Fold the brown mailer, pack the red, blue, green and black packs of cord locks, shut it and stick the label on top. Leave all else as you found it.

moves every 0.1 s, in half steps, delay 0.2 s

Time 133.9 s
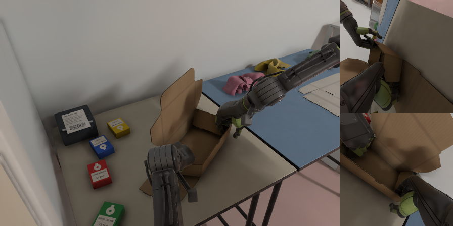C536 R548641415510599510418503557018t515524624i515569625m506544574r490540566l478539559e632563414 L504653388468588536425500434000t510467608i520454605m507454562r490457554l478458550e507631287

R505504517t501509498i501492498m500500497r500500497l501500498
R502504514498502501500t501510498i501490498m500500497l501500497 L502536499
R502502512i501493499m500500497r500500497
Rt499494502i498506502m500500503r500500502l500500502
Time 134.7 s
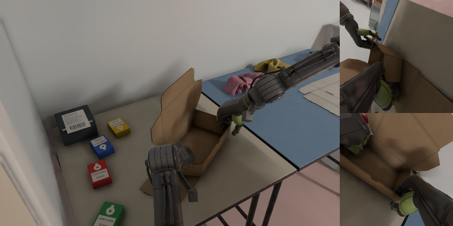C536 R549641418509599509418503556012t515527624i516565625m506544574r490540565l479539559e635564415 L505653388467587536425499434000t510467608i520454605m507454562r490457554l478458550e507631287

Ri498506500
Ri499504500m500500499
hold
R501502510498500501500i499502500
R502504512494498502500m500500499
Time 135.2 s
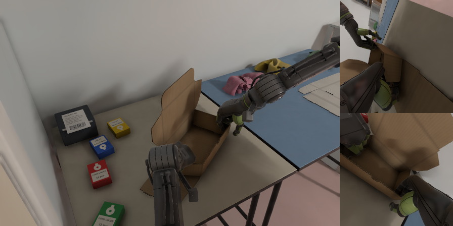C536 R550641418509599509417503556016t515526624i515570625m506544576r490540566l479539560e635564415 L505653388467587536425499434000t510467608i520454605m507454562r490457554l478458550e507631287

R505506515492500502500m500500499e514500504
R505508517494500502500i499501500
R505508517495502504500
R507508517i499500500m500499499
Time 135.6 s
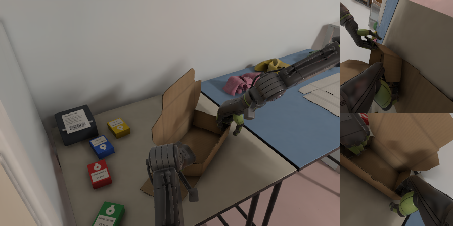C536 R550642419508600506416503554016t515526624i515570625m506544575r490540566l479539560e636564416 L505653388467587536425499434000t510467609i520454605m507454562r490457554l478458550e507631287

R509508514496504501500i499499500
hold
Ri499498500
Rm501499499
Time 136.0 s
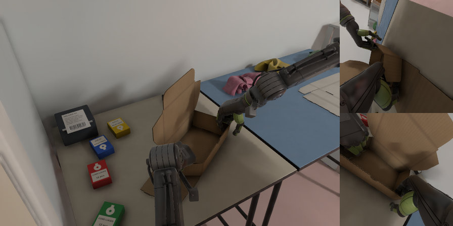C536 R550642419505600503416503554016t515526624i515570626m506544575r490540566l479539560e638565416 L505653388467587536425498434000t510467609i520454605m506454563r490456554l478458550e507631287

Ri499498500
Ri499497500
R506504513501504498500m501500499
R505504511505502496500
R503504510508502493500i499497499
R502504506512502490500
R500502506515500487500
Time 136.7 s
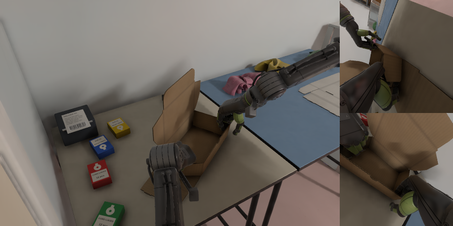C536 R550642420506600505416502553015t515526624i515569626m507543574r490540566l479539560e638565416 L505653388466587536425498434000t510467609i520454605m506454563r490456554l478458550e507631287

R500502506517500486500
R500502506517500486500m499501501
R500504506517502488500
R502504508517502488500i500499499
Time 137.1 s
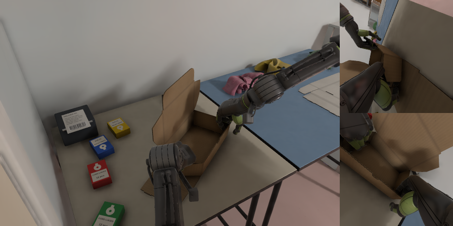C536 R550642420513598516415503553014t515526624i515567626m507543573r490540566l479539560e633563414 L505653388467587536425498434000t510467609i520454605m506454563r490456554l478458550e507631287

R504504507517502488500
R504504507514502490500e484506495
R502504508510502493500e494512500
Re499512502
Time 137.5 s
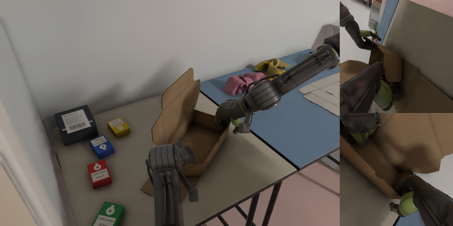C536 R550642421521594527415503553015t515526624i516567625m506544574r490540566l479539560e628561412 L505653388467587536425499434000t510467609i520454605m507454562r490456554l478458550e507631287

R505504509i498500500
hold
hold
hold
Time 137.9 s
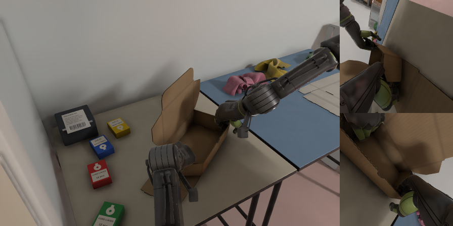C536 R550642421523592531415503553015t515526624i516567625m506544574r490540566l479539560e627563412 L505653388467587536425499434000t510467608i520454605m507454562r490457554l478458550e507631287

R503504510t500503500i499497501e503512503
R502504512i500499500e501516504
R500506513t501508498i501495499m500500498r500500498l500500498
R500506513t501513497i501490497m500500497r500500497l501500497
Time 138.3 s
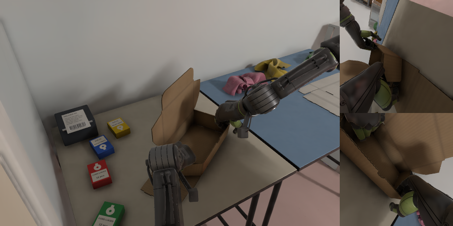C536 R550642421523592531415503553014t515527624i515567625m506544574r490540566l479539560e627564412 L505653388467587536425499434000t510467608i520454605m507454562r490457554l478458550e507631287

R499508511t501509498i500493498m500500497
R499506509t500507498i500493498m500500497r500500497l501501497
R499506509t500501500i500498500m500500497r500500497
R497506509t500504499i500495499m500500497r500500497l500500498
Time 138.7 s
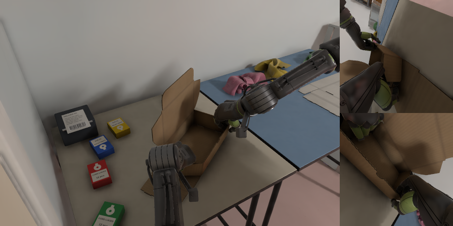C536 R549643422523592531415503553000t516538622i517560624m506544571r490540563l479539557e627566412 L505653388467587536425499434000t510467609i520454605m507454562r490456554l478458550e507631287

R497506509499500498500m500500497r500500497l500500498
R499506509t500507498i500495499m500500497l500500498
R498506507i500496499m500500497r500501497l500501498
Rt501507498i500497499m500500497l500501498
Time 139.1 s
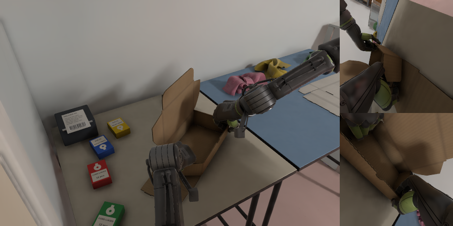C536 R548643422524592532415504553000t516538622i517556623m506544568r491540560l479540554e626566412 L505653388467587536425499434000t510467609i520454605m507454562r490456554l478458550e507631287

Rt501507498i500497499m500500497
Rm500501498r499501499l500501499
hold
Rt501508498i500496499r499501499
R499506504r500501499
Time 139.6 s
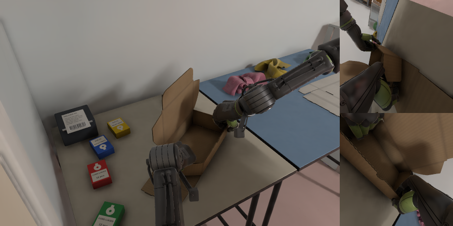C536 R548644423524592531415504553000t515539622i517553622m506545563r490542557l478542551e626566412 L505653388467587536425499434000t510467609i520454605m507454562r490456554l478458550e507631287

R500510506t501509497r500502499
R500516506t501510497i501495498
R498520507
R497520505
R495520506
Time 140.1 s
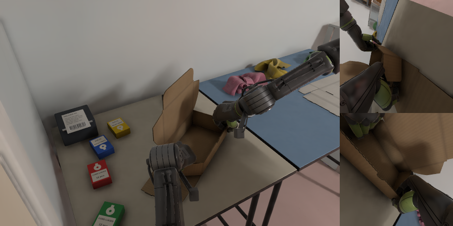C536 R548644423524592532415504553000t515540623i517553623m506545563r490543556l478542551e626567412 L505653388467587536425498434000t510467609i520454605m506454563r490456554l478458550e507631287

R496520507
R494518508
R494518508t503512496i500497500
hold
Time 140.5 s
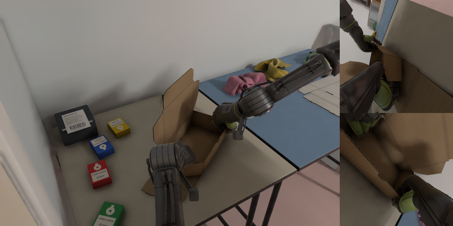C536 R548646423523592532415503553000t514539623i517552622m506545563r490543556l478542551e625568412 L505653388466587536425498434000t510467609i520454605m506454563r490456554l478458550e507631287

R497518505
hold
Rt502511496i501497498
hold
Rt502513495i501494498
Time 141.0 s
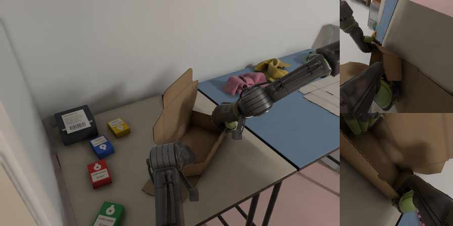C536 R547646424523592532415503553000t514538623i517551622m506545563r490543556l478542551e625569412 L505653388466587536425498434000t510467609i520454605m506454563r490456554l478458550e507631287

R499522502t503518493i501490496
R499524502t503519493
R499530502t503520492i502489495
R499536502e499526502
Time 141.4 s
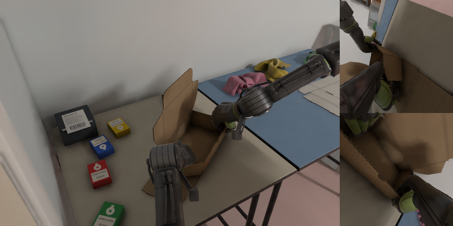C536 R547646424523592533415502553000t514538623i517551622m506545563r490543555l478542551e625569412 L505653388466587536425498434000t510467609i520454605m506454563r490456554l478458550e507631287

R499540502499500498500e501532504
R499542504500500500500e501532504
R497544505502500501500e499530502
R497544505503500503500
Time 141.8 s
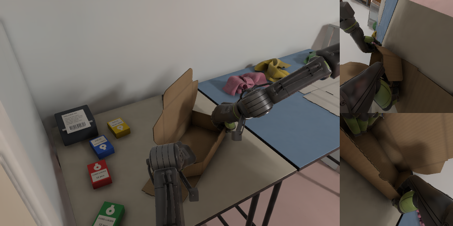C536 R547646424522592534416500554000t514538623i517550622m506545562r490543555l478542551e625571412 L505653388466587536425498434000t510467609i520454605m506454563r490456554l478458550e507631288

R497544505503498503500
R495546506505498503500
R496546507505500503500
R495546506505500503500
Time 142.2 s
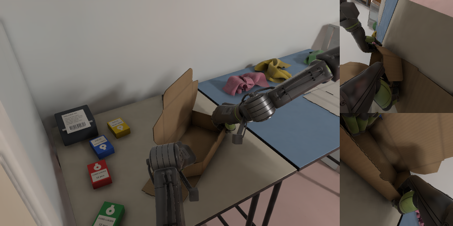C536 R547647425517591538416494554000t514536624i518548621m506546561r490543555l478542551e626573413 L505653388466587536425498434000t510467609i520454605m506454563r490456554l478458550e507631288

R497548505502498501500i501494497
R497548505502498499500i501495498
hold
hold
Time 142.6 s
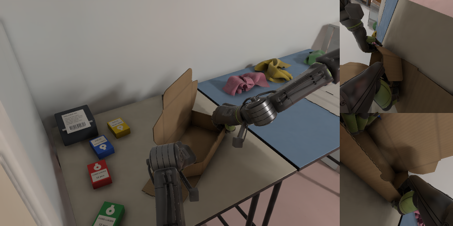C536 R546647425514590542416488554000t513533624i518545620m506546560r490543555l478542551e626574413 L505653388466587536425498434000t510467609i520454605m506454563r490456554l478458550e507631288

hold
hold
R497546505499498496500
R497546505498498492500t504524491
R495546506497500490500t504524492i500496498
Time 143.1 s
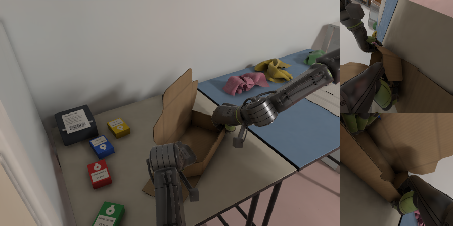C536 R546647425514590542416488554000t513533624i518545620m506546560r490543555l478542551e626574413 L505653388466587536425498434000t510467609i520454605m506454563r490456554l478458550e507631288

R495546506496500489500
R495544506495498489500
R497544503494498487500t504523492i501496498
R495544504494498487500i501496498
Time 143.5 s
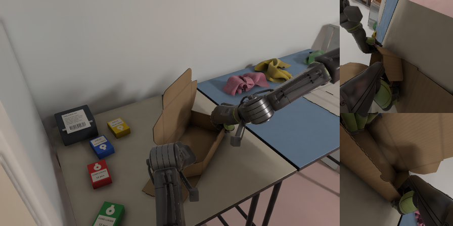C536 R546647426518590540416493554000t513534624i518546620m506546560r490543555l478542551e624574412 L505653388466587536425498434000t510467609i520454605m506454563r490456554l478458550e507631288

R495542504493498490500i501496498
R497542503493498490500
R497542503
hold
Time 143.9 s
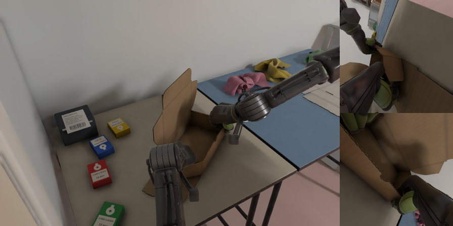C536 R545647426522590538416498554000t514534624i518546620m506546560r490543554l478542551e623574412 L505653388466587536425498434000t510467609i520454605m506454563r490456554l478458550e507631288

R497542503496498493500r499500502
hold
hold
Rt503520493i500498499 L498534499t509481488i502509494
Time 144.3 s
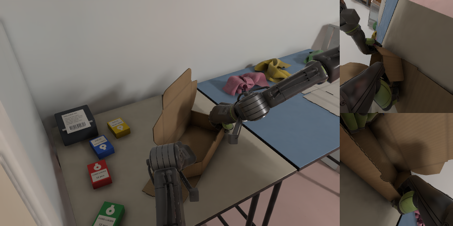C536 R545647426523590538416498554000t514534624i518546620m506546560r491543554l478542551e623574412 L505653388466587536425498434000t510467609i520454605m506454563r490456554l478458550e507631288

R499542502496498493500t503518494i500499500 L498532499t509483490i502507496
R499544504495498491500t503516495i500500501 L498526499t508485491i501505497
R499544504497498490500i499501501 L498520499t508486492i501504497
R501544504497498490500t502515496i499502501 L498514501t508487492
R503544503497498490500 L498510501t508487493i501503498
R507544502498498488500t502514496 L496506501t508488493
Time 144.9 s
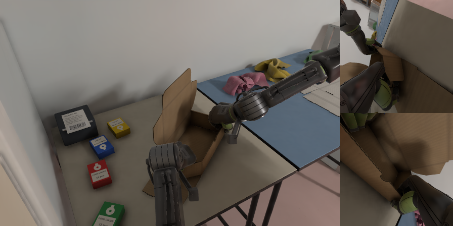C536 R545647426524589539416499554000t514534624i518547621m506546560r490543554l478542551e622573411 L505653388467588535425498434000t510467609i520454605m506454563r490456554l478458550e507631288

L497502503
R507546504498498488500t502513496i499503501
Lt507489493i501503498
R507544504499498490500 Lt506489494
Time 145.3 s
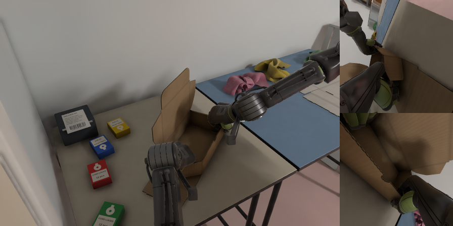C536 R545647426526588539416501554000t514534624i518547621m506546560r491543554l478542551e622573411 L504652388468588534425498434000t511467609i520453606m507454563r490456555l478458550e506630288

hold
hold
hold
hold
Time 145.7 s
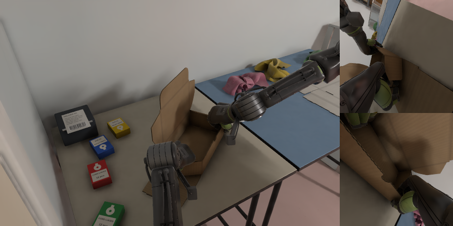C536 R545647426527588539416502554000t514535624i518547621m506546560r491543554l478542551e621573411 L505652388468588534425499434000t512467609i520453606m507454563r490456555l478458550e506630288

R507542504499498490500
R507538504498498488500
R507532504496498487500
R506526505495498485500
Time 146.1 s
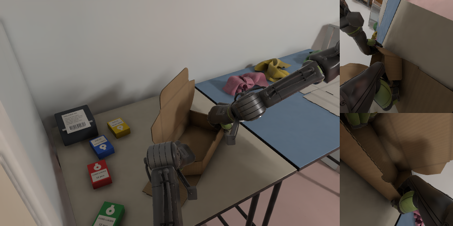C536 R545647426527588539416502554000t514535624i518548621m506546560r491543554l478542551e621573411 L505652388469588534425499434000t512467609i520453606m507454563r490456555l478458550e506630288

R506522506495498483500
R504520507496498480500e479500488
R504522507494498479500
R506522505493498477500
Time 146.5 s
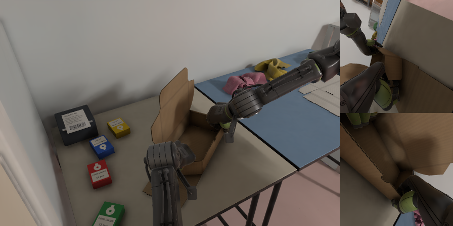C536 R545647426533587536416509554000t514537624i518550622m506545561r491543554l478542551e620573410 L504652388469589534425499434000t512467609i520453605m507454563r490456555l478458550e506630288

R506524506493498477500
R506526505493498477500
R506528505492498480500
R507532504492498481500t501508497
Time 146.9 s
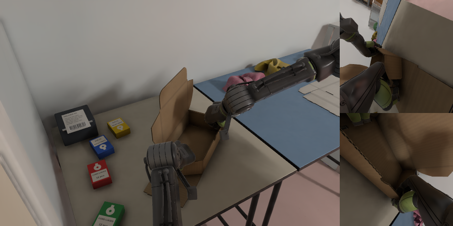C536 R545646427541585533418519553000t515538624i518552622m506545563r491542554l478542551e617572408 L505652388469588534425499434000t512467609i520453605m507454563r490456555l478458550e506631288

R507538504
R510542505
R510544505
R512546505
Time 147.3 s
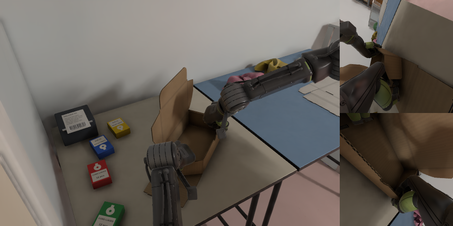C536 R545646427545584532419524553000t515538623i518552622m506545563r491542552l478542551e614573407 L505652388469588534425499434000t512467609i520453605m506454563r490456555l478458550e506631288

R511548503 Lt505490494
hold
hold
hold
R511546503494498487500
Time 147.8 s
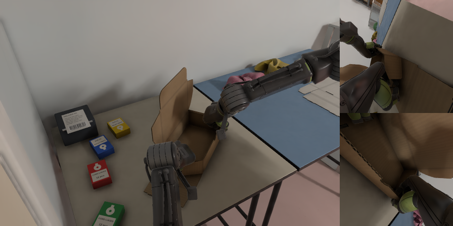C536 R545647427545583533419523553000t515538624i518551622m506545563r491542552l478542551e614573407 L505652388469589534425499434000t512467609i520453605m506454563r490456555l478458550e506631288

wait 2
R511542503495498489500t502511496i500497499 Lt505489493i501504497
R509538503t502512496 L501506502
R507528502495498491500i500496499 L501504502t504488493
R507518502498500494500 L501502502500500500500
R506510500499502496500 L501502504
R511502495499504496500 L504500505i501505497
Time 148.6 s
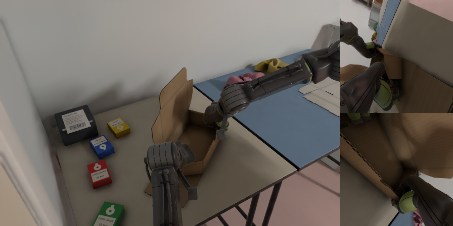C536 R545647427545583533418523553000t515538623i518551622m506545563r491542552l478542551e614573407 L505652387469589534425499434000t511467609i520453605m507454563r490456555l478458550e506631288

R520500483499508496500e499486498 L505500511500502500500
R530498470499512496500 L508500519
R538498459499514496500t501509497 L511500522499502498500
R538498455499516498500 L513500523499504498500
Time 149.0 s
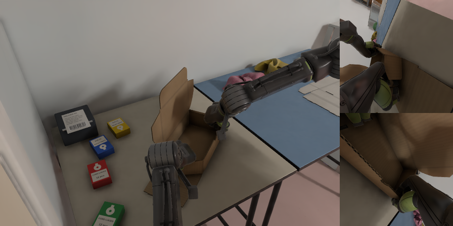C536 R546646426545583531420522556000t515540623i517554623m506545563r490543555l478542551e615571407 L505652389468588534424498435000t511467609i520453605m506454563r490457555l478458550e506631288

R536498455499516498500 L516502524
R534498454499516498500i502490497 L518502526500504500500
R532498455500518500500 L518502526500504500500
R528500456500518500500e494494495 L521502527499504498500
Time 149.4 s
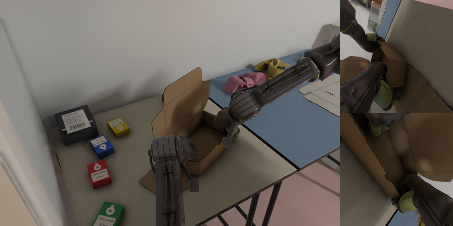C536 R554646417549583526427523565000t515540623i517554623m506545563r490543556l478542551e617569408 L508652394469588535423498436000t511467609i520453605m506454563r490457555l478458550e507631293

R523500466498514499500i501492497 L519502521
R516500476498508499500t500509497i501493497 L515502514501502498500
R509500489t499508497i500494497
R505498494t499507498
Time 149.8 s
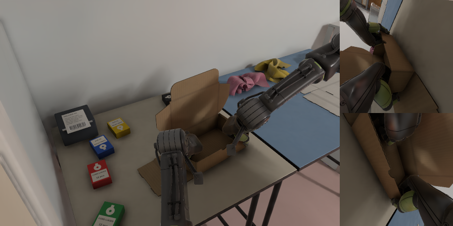C536 R560646408552583520436523573000t516539624i517553624m506545563r490543556l478542551e616568407 L511652399470588535421498438000t511467609i520453605m507454563r490457555l478458550e509631299

L502502501
Rt499505498i501495498
hold
hold
